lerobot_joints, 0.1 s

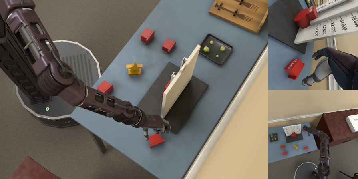R joints 59 72 -105 60 10 -4 54, 459 -591 91, 11 -51 -85, 98 22 -1, 68, tips 13 -1 105, 20 79 105, 5 79 105, -8 34 55, -18 33 50. Torso joints 726. Base. Camera 354 -907 1360, 4 37 -93, 98 -18 -3
{"j1.pos": 58.6, "j2.pos": 72.0, "j3.pos": -105.3, "j4.pos": 60.3, "j5.pos": 10.3, "j6.pos": -3.8, "j7.pos": 54.3, "grip.pos": 84, "thumb_x.pos": 12.7, "thumb_y.pos": -0.9, "thumb_z.pos": 104.9, "index_x.pos": 19.7, "index_y.pos": 79.5, "index_z.pos": 105.4, "middle_x.pos": 4.7, "middle_y.pos": 79.3, "middle_z.pos": 105.5, "ring_x.pos": -8.0, "ring_y.pos": 34.0, "ring_z.pos": 55.2, "little_x.pos": -17.7, "little_y.pos": 32.7, "little_z.pos": 50.2, "t1.pos": 725.5, "forward.pos": 0.0, "left.pos": 0.0, "turn_left.pos": 0.0}

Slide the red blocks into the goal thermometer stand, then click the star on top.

{"j1.pos": 57.3, "j2.pos": 71.7, "j3.pos": -103.6, "j4.pos": 61.8, "j5.pos": 8.5, "j6.pos": -8.1, "j7.pos": 53.8, "grip.pos": 86, "thumb_x.pos": 12.7, "thumb_y.pos": -1.9, "thumb_z.pos": 104.9, "index_x.pos": 19.7, "index_y.pos": 80.5, "index_z.pos": 105.4, "middle_x.pos": 5.8, "middle_y.pos": 80.3, "middle_z.pos": 105.4, "ring_x.pos": -8.0, "ring_y.pos": 34.1, "ring_z.pos": 55.3, "little_x.pos": -17.5, "little_y.pos": 32.7, "little_z.pos": 50.3, "t1.pos": 725.5, "forward.pos": 0.0, "left.pos": 0.0, "turn_left.pos": 0.0}
